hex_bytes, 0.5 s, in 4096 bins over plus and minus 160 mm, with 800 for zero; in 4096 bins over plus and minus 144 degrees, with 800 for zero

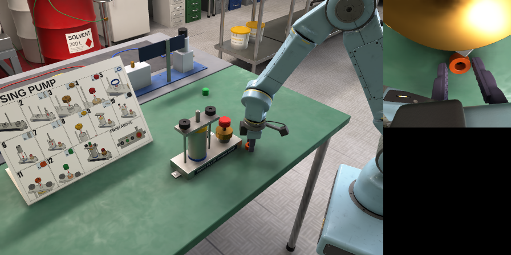R 196 674 805, 1 100 0, 4 0 100, 35. Base. Camera 693, 0 59 80, 100 0 0

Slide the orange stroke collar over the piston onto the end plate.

805825818800800800BB5800800800
